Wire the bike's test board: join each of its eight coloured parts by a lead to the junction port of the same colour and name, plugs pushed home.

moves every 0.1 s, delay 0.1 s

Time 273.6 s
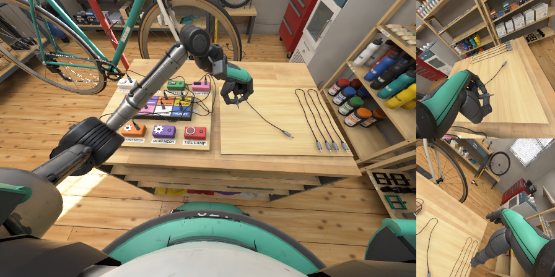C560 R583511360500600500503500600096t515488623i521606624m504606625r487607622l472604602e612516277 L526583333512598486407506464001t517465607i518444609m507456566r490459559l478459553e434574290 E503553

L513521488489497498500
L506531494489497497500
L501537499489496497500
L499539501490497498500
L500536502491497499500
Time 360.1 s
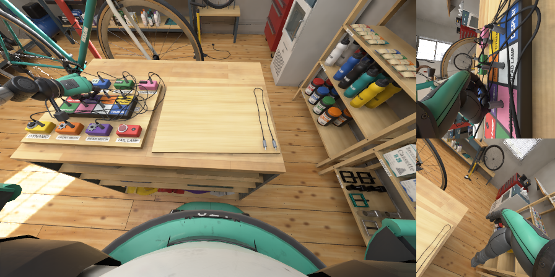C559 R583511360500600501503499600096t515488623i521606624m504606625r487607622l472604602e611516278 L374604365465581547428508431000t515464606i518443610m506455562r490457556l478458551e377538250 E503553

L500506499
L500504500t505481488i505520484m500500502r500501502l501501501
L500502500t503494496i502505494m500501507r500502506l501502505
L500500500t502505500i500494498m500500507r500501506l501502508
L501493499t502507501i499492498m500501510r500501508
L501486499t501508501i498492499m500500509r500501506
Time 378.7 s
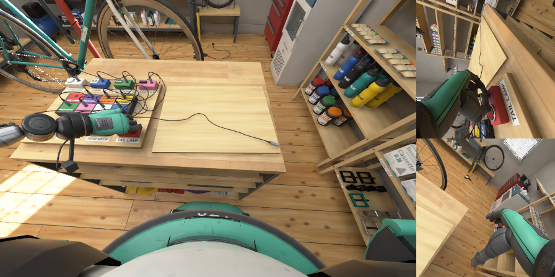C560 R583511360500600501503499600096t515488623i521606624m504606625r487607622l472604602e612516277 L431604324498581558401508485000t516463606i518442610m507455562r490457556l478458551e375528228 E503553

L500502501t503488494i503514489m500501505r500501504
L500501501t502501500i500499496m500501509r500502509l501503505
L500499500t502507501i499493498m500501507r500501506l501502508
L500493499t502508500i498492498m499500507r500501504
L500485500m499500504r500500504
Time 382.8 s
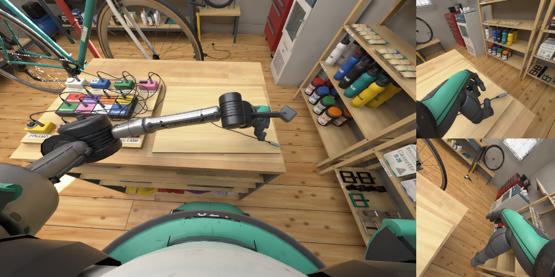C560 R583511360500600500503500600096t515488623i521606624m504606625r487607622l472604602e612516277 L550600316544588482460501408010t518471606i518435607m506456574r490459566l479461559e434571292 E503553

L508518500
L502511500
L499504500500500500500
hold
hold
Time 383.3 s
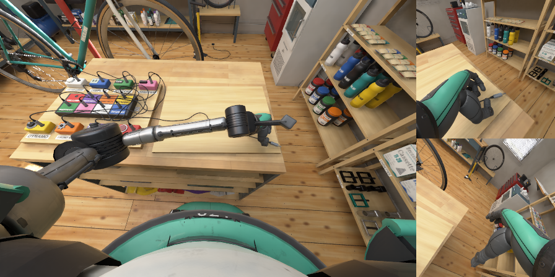C560 R583511360500600501503499600096t515488623i521606624m504606625r487607622l472604602e612516277 L554606316547587482463500407010t518471606i518435607m506456574r490459566l479461559e438576289 E503553

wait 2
L505504499500501500500
L512508497500502500500
L517511495500503500500
L517512494500503500500
L513513495
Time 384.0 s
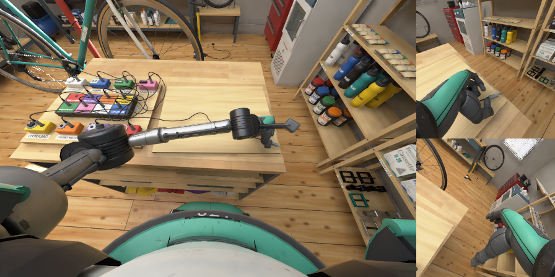C560 R583511360500600500503500600096t515488623i521606624m504606625r487607622l472604602e612516277 L558609315546587480461500408010t518471606i518435607m506456574r490459566l479461559e442577289 E503553

L507512497
L502510499
L501507500
L500506500
L500504500
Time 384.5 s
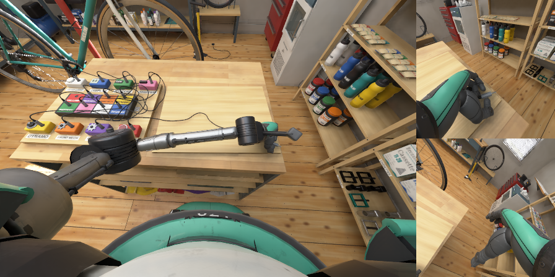C560 R583511360500600501503499600096t515488623i521606624m504606625r487607622l472604602e612516277 L562615314546587479459500409010t518471606i518435607m506456574r490459566l479461559e445579287 E503553

L500502500
hold
hold
hold
Lt499496501i500504501
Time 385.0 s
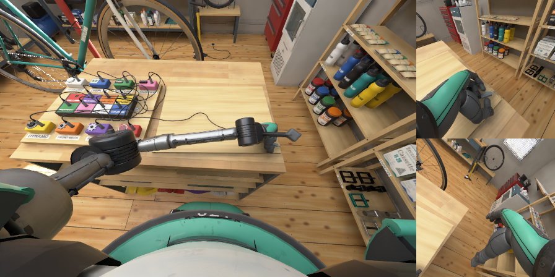C560 R583511360500600501503499600096t515488623i521606624m504606625r487607622l472604602e612516277 L562616314546586479459500409010t518470606i518435607m506456574r490459566l479461559e445579287 E503553

hold
Li500505500
Lt500497500i501505500
Li501505500
Li500505500
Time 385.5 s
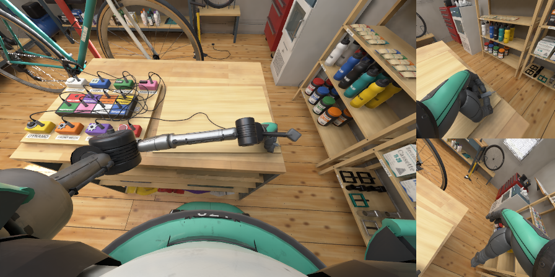C560 R583511360500600501503499600096t515488623i521606624m504606625r487607622l472604602e612516277 L562616314546586479459500409003t518466606i518441608m506456574r490459566l479461559e445579287 E503553

Lt499501499i500501499
Lt499498498i500502498m500500498r500500498l500500499
Lt500496497i501503497m500500497r500500497l500500497
Lt500495498i501505498m500500497
Lm500500497r500500497l501500497
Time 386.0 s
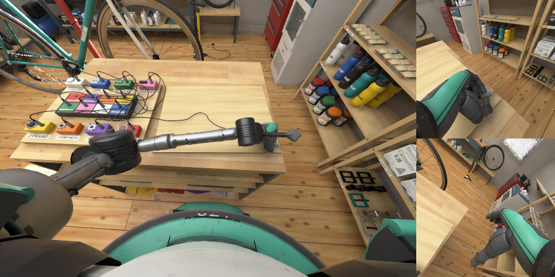C560 R583511360500600501503499600096t515488623i521606624m504606625r487607622l472604602e612516277 L562616314546586479459500409001t518466605i519443607m506456573r490459565l479461558e445579287 E503553

Lm500500497r500500497
Lm500500497l501499498
Lm500500497r500500497l500500498
Li501505498m500500497l500500498
L500499500t500492496i501509495m500500497r500499497l500500498
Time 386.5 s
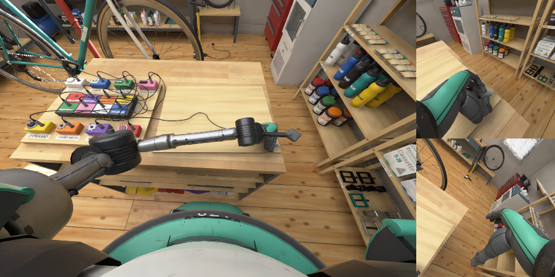C560 R583511360500600501503499600096t515488623i521606624m504606625r487607622l472604602e612516277 L562616314546586480459500409000t518465605i519443607m506456567r490459560l479460554e445579287 E503553

L500497500t501488494i502512493m500500497
L500490500l500499499
L500481500t501491496i502509496m500499498r499499498l500499499e499492507
L496475502t501494498i501506498l500499499e496489509
L491472505501500501500l500499499e493488509
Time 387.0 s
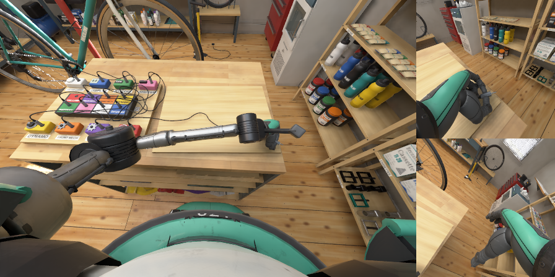C560 R583511360500600501503499600096t515488623i521606624m504606625r487607622l472604602e612516277 L562611314546586480459500409000t518465606i520444608m506456563r490458557l479459552e445578288 E503553

L478476510502501503500i500506497r500499499e483487508
L464483516504502505500e471486507
L456489520504502505500t501493496i501507496e464485504
L453491521504502506500t501491495i502508495e462484502
L452491522505502506500t501490495i502509494e462483499
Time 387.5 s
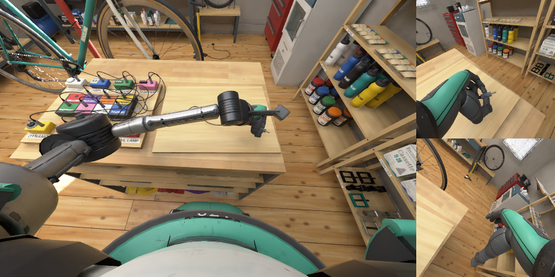C560 R583511360500600500503500600096t515488623i521606624m504606625r487607622l472604602e612516277 L545601321539590484457502410001t518465606i519444608m506455563r490457556l478458551e433571292 E503553

L451491522505502506500t501489494i502511493e463483497
L452490522505502506500t501488494e464482495
L452492521504502507500t501490495i502510494e466482492
L451491522504501507500t500494497i501506497m500499499e468481490
L451491522505501507500
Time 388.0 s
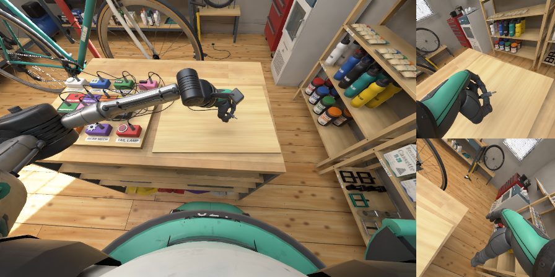C560 R583511360500600501503499600096t515488623i521606624m504606625r487607622l472604602e612516277 L518596333528596491454505411001t518465606i520444608m506455563r490457556l478458551e413561289 E503553

L452491522505502506500
L452491522504502506500
L452492522504502506500
L452492522505502506500
L451491521505502507500
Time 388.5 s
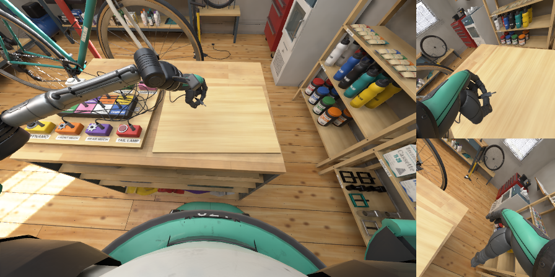C560 R583511360500600500503500600096t515488623i521606624m504606625r487607622l472604602e612516277 L491592345517599499450507414001t518465606i519444608m506454562r490457556l478458551e398553281 E503553

L451491521505501507500
L452491522505501506500e484485486
L452492522504502506500e486485487
L452492522504502507500
L451491522505502507500
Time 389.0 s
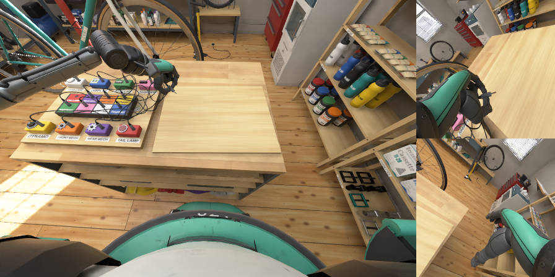C560 R583511360500600501503499600096t515488623i521606624m504606625r487607622l472604602e612516277 L463587356505600507446509416001t518465606i519444608m506454562r490457556l478458551e389545273 E503553

L451491521505501506500
L452491521505501506500
L452492521505502506500
L451491522505502506500
L451492521505502507500t501492496i502508495
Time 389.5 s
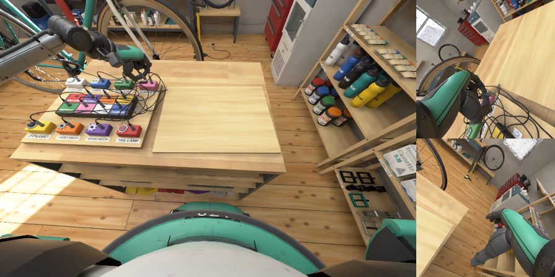C560 R583511360500600501503499600096t515488623i521606624m504606625r487607622l472604602e612516277 L436582368494598516443510419001t518465606i519444608m506454562r490457556l478458551e384541267 E503553

L451492520505502507500t501491496i502509495
L450494515505501506500t501489495i502510494
L449497510505501506500t502488494i502511493
L447499505505502507500i502512492
L446500503505502507500t501492496i502508495e494494489
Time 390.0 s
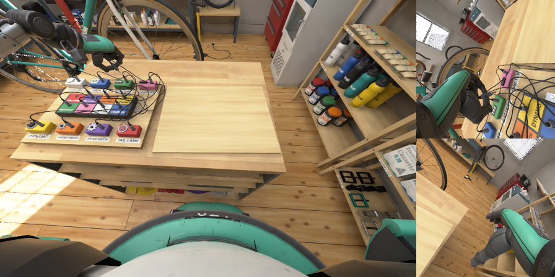C560 R583511360500600501503499600096t515488623i521606624m504606625r487607622l472604602e612516277 L408579376483595525439510421001t518465606i519444608m506454562r490457556l478458551e383540265 E503553

L446500502505502506500t500495498i501506497
L446500502505502506500
L446501502505502506500t500494497
L446501502505501507500
L450505497505501507500
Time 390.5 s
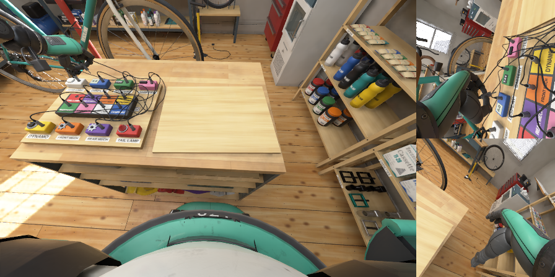C560 R583511360500600501503499600096t515488623i521606624m504606625r487607622l472604602e612516277 L378579377473590534435510424001t518465606i519444608m506454562r490457556l478458551e381539261 E503553

L455511489505502506500
L461518480505502506500
L467525473505502506500
L476528475503501505500
L486526483502500503500
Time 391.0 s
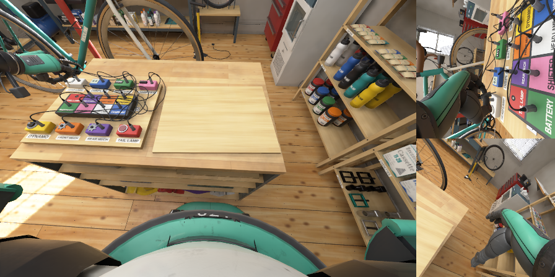C560 R583511360500600501503500600096t515488623i521606624m504606625r487607622l472604602e612516277 L356588368464583543432509427001t518465606i519444608m506454562r490457556l478458551e378539253 E503553

L494520492
L499514498
L500507500
hold
hold
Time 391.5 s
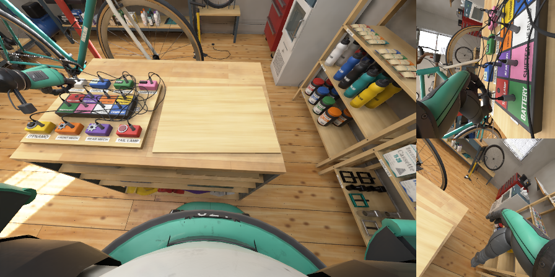C560 R583511360500600500503500600096t515488623i521606624m504606625r487607622l472604602e612516277 L354596365463582544432508427001t518465606i519444608m506454562r490457556l478458551e377539250 E503553

L501499500500501500500
hold
L500500500
hold
hold
L501502502
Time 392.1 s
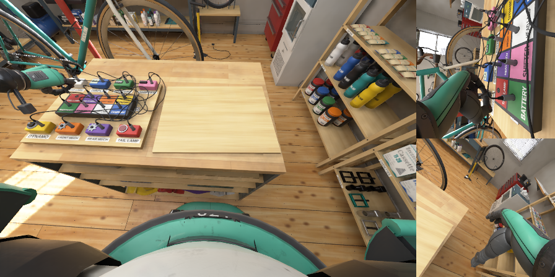C560 R583511360500600500503500600096t515488623i521606624m504606625r487607622l472604602e612516277 L354596365463582544431508428001t518465606i519444608m506454562r490457556l478458551e377540250 E503553

L502506505
L502507507t501495498i501505497
L501506507
L500506506
L499505505
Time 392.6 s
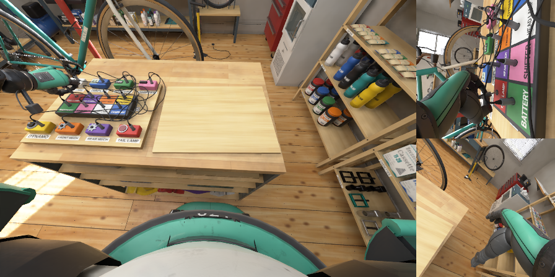C560 R583511360500600500503500600096t515488623i521606624m504606625r487607622l472604602e612516277 L354599367463582544431508428001t518465606i519444608m506454562r490457556l478458551e379542253 E503553

L500503502
L500501499
L503500496
L504499495
L505499494
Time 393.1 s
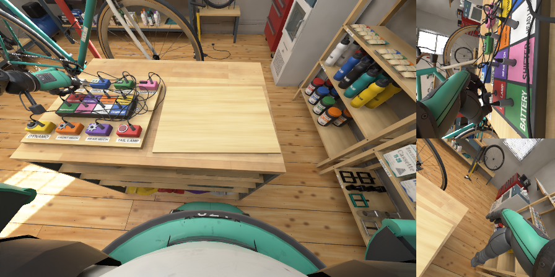C560 R583511360500600501503499600096t515488623i521606624m504606625r487607622l472604602e612516277 L355601368463582544431508428001t518465606i519444608m506454562r490457556l478458551e379543254 E503553

L505500495
L504501496
L503502497
hold
Li501506497
